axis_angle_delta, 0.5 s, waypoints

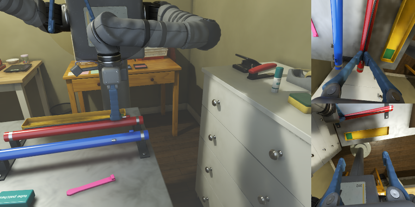R 327 -94 318, 0 0 -100, 8 -100 0, 124. L 503 22 73, 0 0 -100, -100 -8 0, 2. Camera 1113 66 390, -90 12 -42, 14 99 -2

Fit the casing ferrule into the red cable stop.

right position: 0.0 0.0 0.0
left position: -0.1 1.0 -0.1; gripper: 0.0
